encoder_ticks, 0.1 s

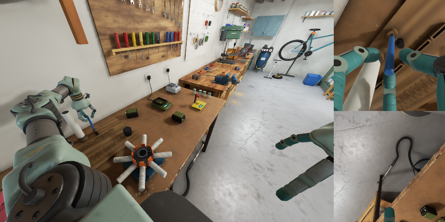R joints 110 31 -73 117 -111 134 133, 365 -115 374, 0 0 -100, 0 100 0, 142, tips 0 -82 147, 71 41 147, -71 41 147. L joints 104 92 -106 43 -124 103 -101, 223 830 155, 0 7 -100, 94 -35 -3, 30, tips 0 23 147, 20 -11 147, -20 -12 147. Torso joints 450. Base. Head 38 36. Camera 94 57 631, 64 49 -59, 61 -79 0
3295,2406,1222,3379,785,3568,3559,142,0,-82,147,71,41,147,-71,41,147,3235,3091,838,2536,642,3219,897,30,0,23,147,20,-11,147,-20,-12,147,450,0,0,2048,2479,2458

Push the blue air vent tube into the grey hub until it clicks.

3295,2407,1221,3380,785,3568,3559,142,0,-82,147,71,41,147,-71,41,147,3217,3094,819,2543,687,3178,925,31,0,22,146,21,-11,146,-20,-11,147,450,0,0,2048,2478,2458
